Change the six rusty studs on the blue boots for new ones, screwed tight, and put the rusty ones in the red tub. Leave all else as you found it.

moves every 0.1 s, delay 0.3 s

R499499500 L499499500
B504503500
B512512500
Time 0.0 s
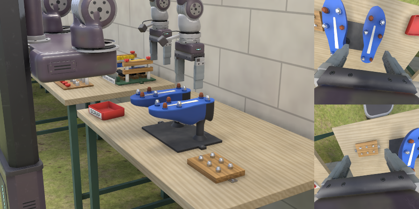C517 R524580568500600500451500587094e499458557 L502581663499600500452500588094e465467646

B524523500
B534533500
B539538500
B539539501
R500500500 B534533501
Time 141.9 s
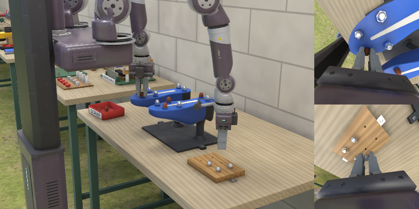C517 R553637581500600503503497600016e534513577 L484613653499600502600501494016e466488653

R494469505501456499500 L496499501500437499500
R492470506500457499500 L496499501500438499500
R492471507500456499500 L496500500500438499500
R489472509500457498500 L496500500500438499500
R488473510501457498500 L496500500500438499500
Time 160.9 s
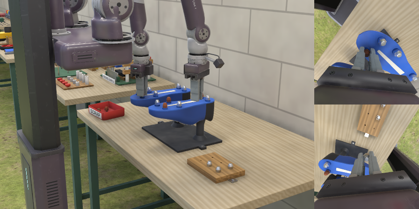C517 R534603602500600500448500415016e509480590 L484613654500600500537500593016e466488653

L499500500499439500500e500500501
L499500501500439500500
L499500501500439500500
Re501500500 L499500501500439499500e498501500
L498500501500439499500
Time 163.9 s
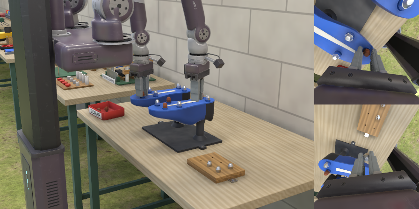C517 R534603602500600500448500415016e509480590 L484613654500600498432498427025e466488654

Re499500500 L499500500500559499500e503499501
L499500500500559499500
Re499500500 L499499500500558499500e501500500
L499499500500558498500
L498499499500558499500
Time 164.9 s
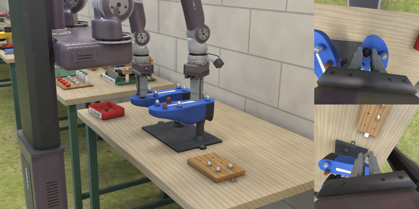C517 R534603602500600500448500415016e509480590 L484613654499600498471502596025e463489654

L499499500501559499500
L499499500500558499500
L499499500501558499500
L499499500502553499475
L499500500502533499500
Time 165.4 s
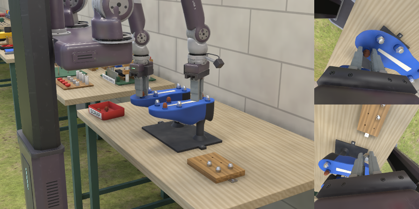C517 R534603602500600500448500415016e509480590 L484613654499600498569502573025e460490654

L498500500501512500500
hold
L498500500500494500500
L498499499501474500500
L498499499502455500500
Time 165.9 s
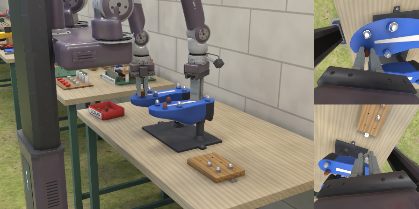C517 R534603601500600500448500415016e509480590 L484613654499600500598500520016e460490653

L498498499501445499500
L498498499500443499500
L499498499500442499500
L499498500500443498500
L499498500500443498500
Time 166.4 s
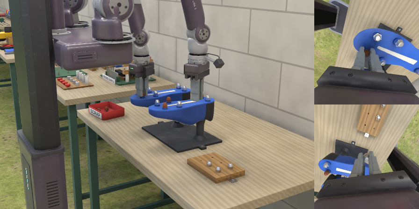C517 R534603602500600500448500415016e509480590 L484613654499600502567499575016e460490653

L499498500500442498500
L499498500500443499500
L499498500500443499500
L499498500500443498500
L499498500500443498500
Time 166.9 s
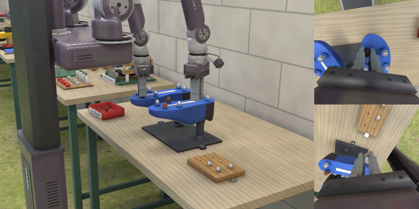C517 R534603601500600500448500415016e509480590 L484612654499600502470498596016e459490653

L499498501500443499500
L498498501500443499500
L498498501501443499500
L498498501500443498500
L498498501500443498500
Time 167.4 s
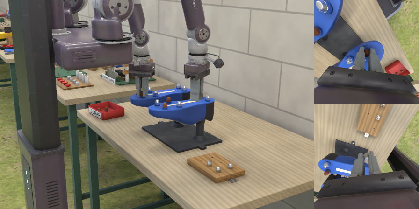C517 R534603601500600500448500415016e509480590 L484612654499600501403499524016e459490653

L498498501500443499500
L498498501499443499500
L498498501499448499500
L497496501499468499500
L498495501
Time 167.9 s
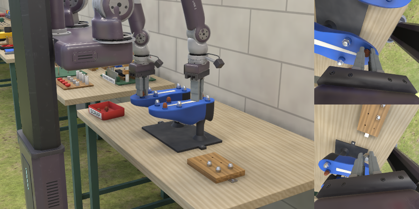C517 R534603601500600500448500415016e509480590 L484612654499600501429500430016e459490653

L498497500
hold
L499499500
L499499500
R497499501500497500500 L499497500
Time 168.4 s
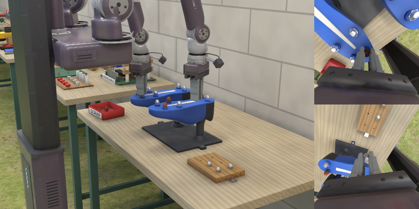C517 R534603602500600500448500415016e509480590 L484611654500600500460500408016e458489653

R491499507502486501500 L499489500
R483499516503475502500 L497481503
R472499528502470502500 L488478518500503501500
R463499538501469501500 L479479535500506501500
R456499545501468500500 L472486548500508500500
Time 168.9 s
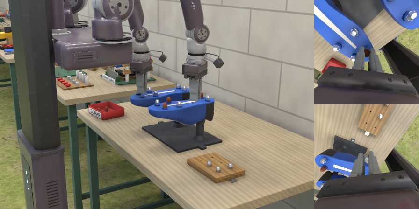C517 R532603604499600501460501409016e508480590 L484608654500600500460500408016e457487653

R453499547502468500500 L468493555501508500500
R453499548502469500500 L467499557502508501500
R454499547502469500500 L467502557502509501500
R455499547502468500500 L467505557502509501500
R455499546502468501500 L467507556502508501500
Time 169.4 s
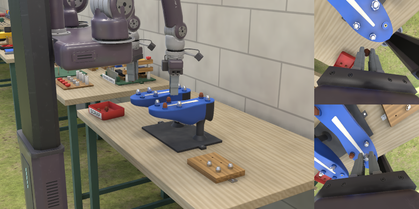C517 R512603624498600501515502401016e498480603 L472601675501600498450499414016e449479663

R458499543502468501500 L467511555502508502500
R463499537501470500500 L467515555502509502500
R474499526500475499500 L469521553501509501500
R484499516499480498500 L471528550501509501500
R493499507499489499500 L474538544502508501500
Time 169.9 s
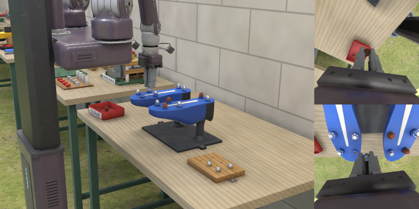C517 R488603649498600501569502428016e481483618 L455606707500600499436499423016e441484684

R498499501500496499500 L478545536502508501500
L484548524502509501500
R500500498500500500500e499500499 L490545514502509500500e503536539
Re500502499 L495534506501507500500
L498522502501505500500
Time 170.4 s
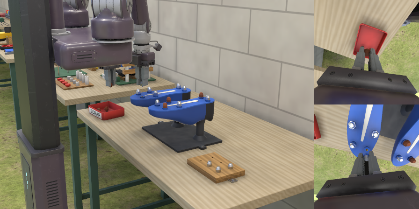C517 R484603654500600500582500442016e477484620 L444624727500600499426499432016e436499700

L500511500501503500500
R499498498 L500502498
hold
hold
hold
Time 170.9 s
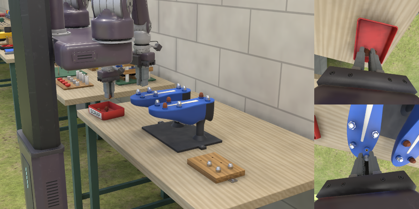C517 R484603654500600500582500442016e477484620 L442637730500600500420500440016e437512710

hold
R500499498 L500499498
R501499497
L501499498
hold
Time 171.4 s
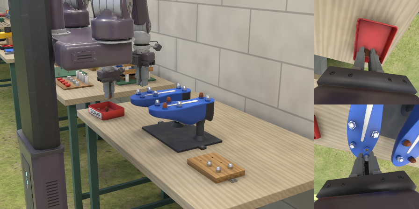C517 R484603654500600500582500442016e477484620 L442637730500600500420500440016e437512710

L500499499
hold
R499503499 L499503499
R499510499 L498511500
R499514499 L498519500
R499516499 L499523501
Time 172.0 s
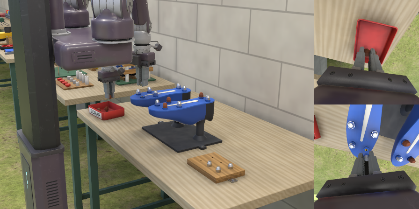C517 R485603654500600500582500442016e477484620 L442637729500600500420500440016e437512710

R499515499 L499524500
R499512498 L499523499
R500508498 L500519499
R500506498 L500513499
R500504499 L500508499
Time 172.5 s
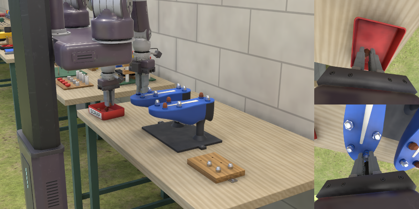C517 R484610654500600500582500442016e478490623 L442648730500600499420499440016e437522712

R500502499 L500505499500500500510
R500501499 L500503499
hold
hold
hold
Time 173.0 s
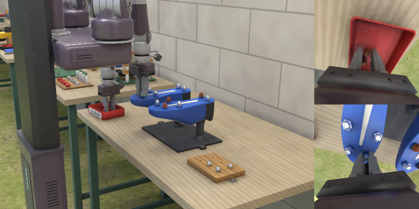C517 R484613654500600500582500442016e478492624 L442654730500600499420499440026e437529712

hold
hold
R500501499500525500500 L500493499
R500501499500550500500 L500487499
R500501499500562500500 L500478499
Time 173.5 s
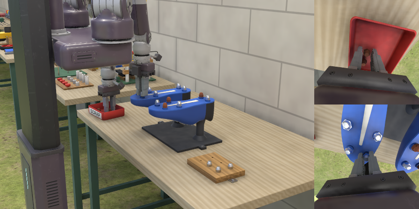C517 R484613654500600500582500442016e478492624 L442655730500600499420499440026e437530712

R500501499500563500500 L500471499500503500500
R500501499500563500500 L500466499500515498500
R500501499500563500500e499503499 L501464498499529497504
R500501499500563500500 L501463499500540498500
R500501499500563500500 L502463498500546499500
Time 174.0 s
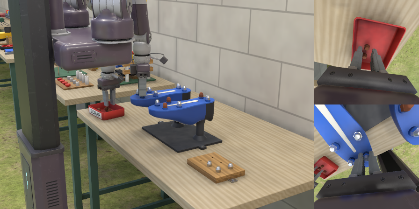C517 R484613654500600500506500400016e478492624 L442645730500600500418500443026e437522712

R500501499500563500500 L502463497501549500500
R500501499500563500500 L503463496501549500500
R500501499500564500500 L504463496501549500500
R500501499500563500500e499503498 L506464494500549500500
R500501499500563500500 L508465493501549500500
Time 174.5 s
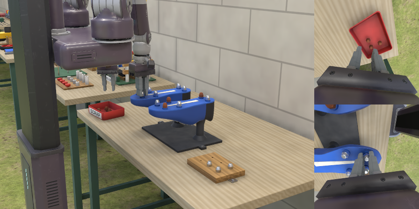C517 R484613653500600500413500451016e478492624 L443626729503600500401503514030e435505707

R500501499500563500500 L511466491501549500500
R500501499500563501500 L515469487501549500500
R500501499500563501500 L518474485501548500500e506481479
R500501499500564500500 L518483485501542502500
R500501499500563500500 L516491487501532503500
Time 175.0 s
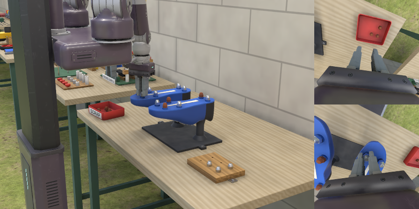C517 R484613653501600500418500557016e478492624 L447608726503600499447502585030e435489699

R500501499500563500500 L510497491500519503500
R500501499500563500500 L504499496500507501500
R500501499500563500500
R500501499500563500500e500503498 Le500500501
R500501499500563500500 L500499499500500500500
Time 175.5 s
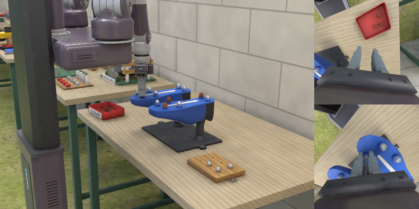C517 R484613654500600500516500599016e478492624 L454602721499600500501500600030e440483691

R500500499500559500500
R500499499500539500500
R500497499
hold
hold
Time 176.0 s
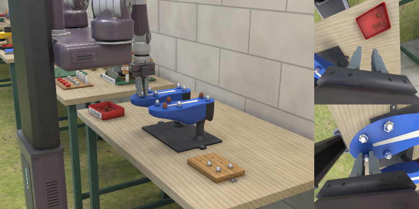C517 R484613654500600500595500530016e478492624 L454602721500600500501500600030e440483691

hold
hold
L499499498
hold
hold
L500499498
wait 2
R500499499
hold
